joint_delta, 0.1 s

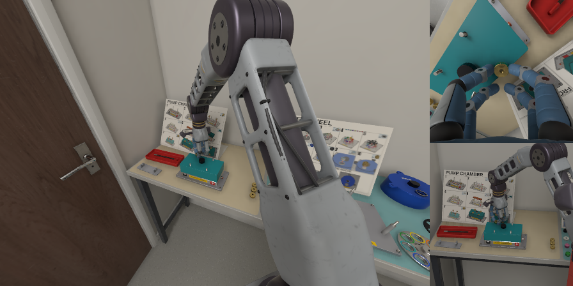R joints -4 35 93 0 52 -1, 879 44 101, 0 0 -100, 100 9 0, 21, tips 19 -18 147, 18 19 147, -18 12 145, -18 -11 145. Torso joints 410. Base. Head -18 33. Camera 296 162 541, 80 -26 -54, -31 -95 0

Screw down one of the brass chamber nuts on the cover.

R500498505500498586498t500500499i500499499m500497498r500504498 B500500500 E501500
